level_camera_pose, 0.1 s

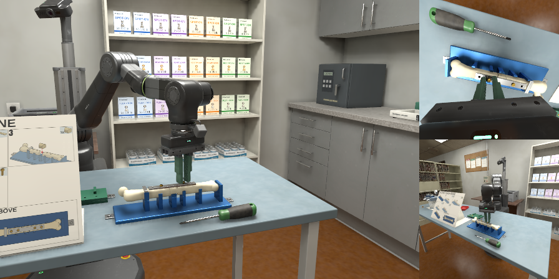R -69 292 844, 0 100 0, -78 -1 -62, 13. Base. Camera 1227, 0 21 98, 100 -1 0
R483573461500600500422499438013 B500500500

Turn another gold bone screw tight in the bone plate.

R483573461500600500422500438000
